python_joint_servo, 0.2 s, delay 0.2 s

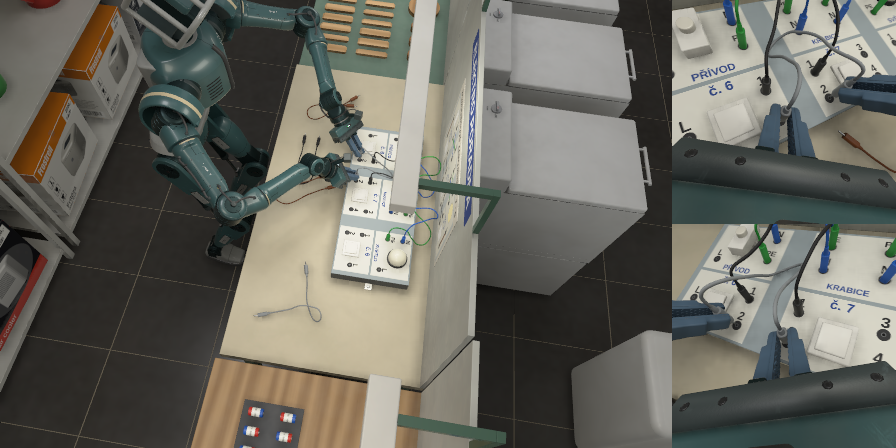R joints 62 43 -80 96 -136 40 35, 587 -123 82, 62 38 -68, 51 -86 -1, 11. L joints 76 21 -99 85 -136 40 51, 590 -23 81, 58 -41 -71, -58 -82 1, 11. Torso joints 406. Base. Camera 642 -1106 1572, -5 47 -88, 99 16 3
right.servo_j([1.074, 0.751, -1.396, 1.678, -2.371, 0.704, 0.607])
right.gripper.move(0.011)
left.servo_j([1.332, 0.361, -1.726, 1.480, -2.382, 0.701, 0.897])
left.gripper.move(0.011)
torso.move(0.406)
base.move(0.000, 0.000, 0.000)

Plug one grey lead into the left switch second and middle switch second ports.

right.servo_j([1.060, 0.745, -1.398, 1.664, -2.384, 0.690, 0.607])
right.gripper.move(0.000)
left.servo_j([1.329, 0.353, -1.750, 1.464, -2.396, 0.678, 0.918])
left.gripper.move(0.000)
